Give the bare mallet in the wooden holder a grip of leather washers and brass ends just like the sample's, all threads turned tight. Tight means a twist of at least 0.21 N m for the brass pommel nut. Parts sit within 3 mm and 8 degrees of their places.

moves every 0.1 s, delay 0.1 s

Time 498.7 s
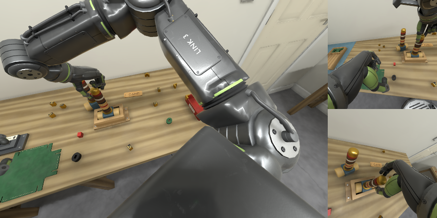C553 R433585332501600501532499595042t515518624i524575625m506575625r490541563l479539556e496517326 L405577269529592527567500426029t516484607i516423608m506456574r490460566l479461559e385547166 E459553

R503499501499445500500r500500502l500500502
R502499500499445500500r500500501e546503523
R501499500499445500500
R501499500499448501500l500501501e542514518
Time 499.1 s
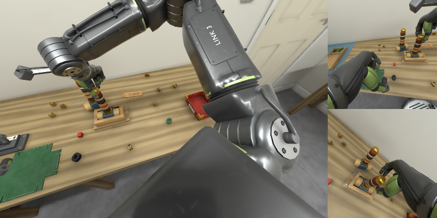C553 R433585333501600501455500589042t515518624i524575625m506575625r490540566l479538559e513515336 L405577269529592527567500426029t516484607i516423608m506456574r490460566l479461559e384547166 E459553

R501499501499454501500
R501499501499457501500
R500499501499460501500
R500499500500462500500e510516507
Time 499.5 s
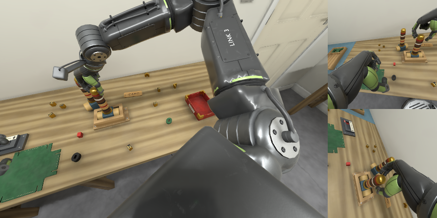C553 R433585333501600501407500537042t515518624i524575625m506575625r490540566l478539560e528522342 L405577269529592527567500426029t516484607i516423608m506456574r490460566l479461559e384547166 E459553

R500499500500463500500
R501498500500463500500
R501499500500461500500
R501499500500459501500
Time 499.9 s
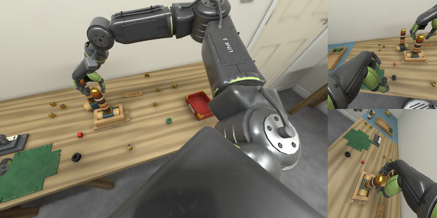C553 R432585333501600501402501481042t515518624i524575625m506575625r490540566l478539560e530531345 L405577269529592527567500426029t516484607i516423608m506456574r490460566l479461559e384547166 E459553

R501500499500454500500
R500500499500449500500
R500499499500446500500e449512488
R500499499500445500500
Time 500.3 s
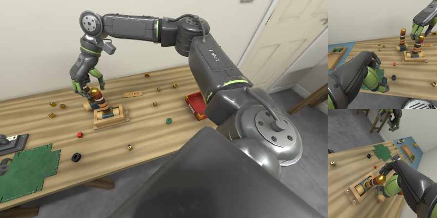C553 R432585333501600501436501423042t515518624i524575625m506575625r490540566l478539560e518542345 L405577269529592527567500426029t516484607i516423608m506456574r490460566l479461559e384547166 E459553

R500499499500445500500
R501500498500449500500
R502498498501468500500
R502498499501488499500
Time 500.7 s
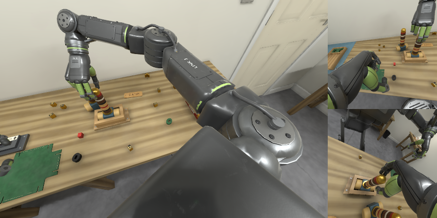C553 R432586332500600499511499401042t515519624i524575625m506575625r490540566l478539560e496545334 L405578269529592527567500426029t516484607i516423608m506456574r490460566l479461559e385548166 E459553

hold
hold
hold
R501499500
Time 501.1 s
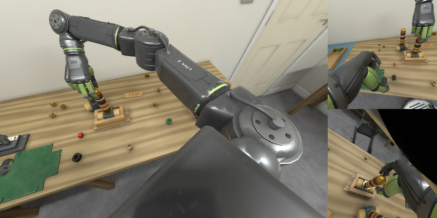C553 R432586332500600500521500402042t515519624i524575625m506575625r490540566l478539560e492544332 L405578269529592527567500426029t516484607i516423608m506456574r490460566l479461559e384547166 E459553

Rt500504500i500495500m500495500
hold
Rt500504500i500495500m500495500
Rt500503500i500495500m500495500
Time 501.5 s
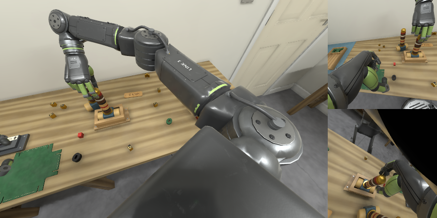C553 R432586333501600500521500402035t515521624i524571625m506571625r490540566l478539560e492544332 L405578269529592527567500426029t516484607i516423608m506456574r490460566l479461559e385548166 E459553

Rt500503500i500495500m500495500
Rt500503500i499500500m500498500
Rt500503501m500501500
Rt500504501
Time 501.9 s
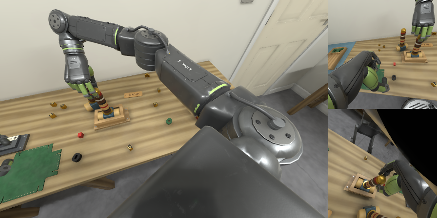C553 R432586332501600500521500402028t515525624i524568626m506568626r490540566l478539560e492544332 L405578269529592527567500426029t516484607i516423608m506456574r490460566l479461559e384548166 E459553

Rt500501500i500497500m500497499
Rt501506498i500494499m500493498r500500498l501500498
Rt501511496i499491498m500491497r500500497
Rt501512496r500500497l501500497
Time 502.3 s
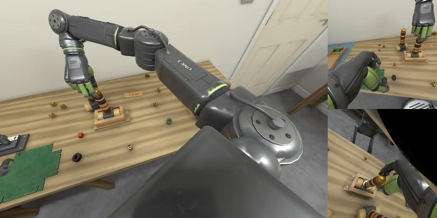C553 R432586332501600500521500402026t515526624i524568625m507567625r490540565l479539559e492544332 L405578269529592527567500426029t516484607i516423608m506456574r490460566l479461559e385548166 E459553

R502499500501513501500t501513496i499492498m499492497r500500497e512497510
R502499501501535501500t501513497r500500497l501500497
R503499501500550501500m500493498r500500497e553500529
R503499501500555501500r500500497l500500498
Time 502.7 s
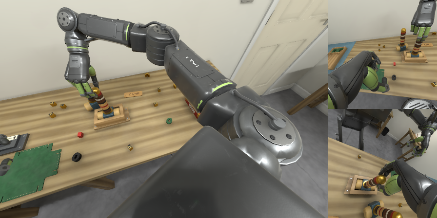C553 R432585333500600501487501401024t514527624i524567625m506566625r490540561l479539555e500543337 L405577269529592527567500426029t516484607i516423608m506456574r490460566l479461559e385547166 E459553

R502499501500555500500t502513497r500501497l500500498
R502499501500554501500e548488512
R502500501500551501500t504513497m499492498r500501498l500501498e541478506
R502500501500546501500e529471500
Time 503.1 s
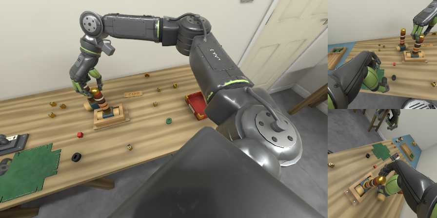C553 R432585333501600501420501440025t513526624i524566625m507567625r490541558l479539553e522540346 L405577269529592527567500426029t516484607i516423608m506456574r490460566l479461559e384547166 E459553

R502500501500542501500
R502500501500540500500t504514497m500493498r499501499l500501499
R502500500500538500500
R502500500501537500500
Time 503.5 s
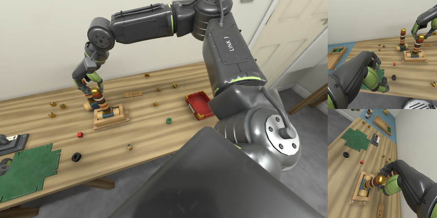C553 R432585333500600501400500499024t514527624i524567625m506565625r490542557l478541551e531528345 L405577269529592527567500426029t516484607i516423608m506456574r490460566l479461559e384547166 E459553

R502500500501539500500r500501499l500501500e489486494
R502501500500542500500
R501501500500545500500
R501500500500550500500e462485484
